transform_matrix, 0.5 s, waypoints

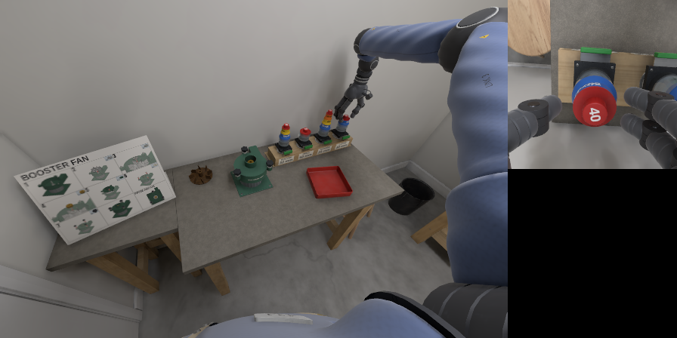R 952 -651 991, 1 1 -100, -20 98 1, 63, tips 0 -43 176, 15 42 178, -15 42 178. Base. Camera 138 -21 1537, 68 -11 -73, -16 -99 0
matrix: -0.980 -0.198 0.006 0.952 -0.198 0.980 0.006 -0.651 -0.007 0.005 -1.000 0.991; gripper: 0.063; thumb: 0.000 -0.043 0.176; index: 0.015 0.042 0.178; middle: -0.015 0.042 0.178
base: 0.000 0.000 0.000

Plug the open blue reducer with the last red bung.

matrix: -0.980 -0.198 0.005 0.937 -0.198 0.980 0.007 -0.653 -0.006 0.005 -1.000 1.033; gripper: 0.090; thumb: 0.000 -0.057 0.176; index: 0.015 0.056 0.178; middle: -0.015 0.055 0.178
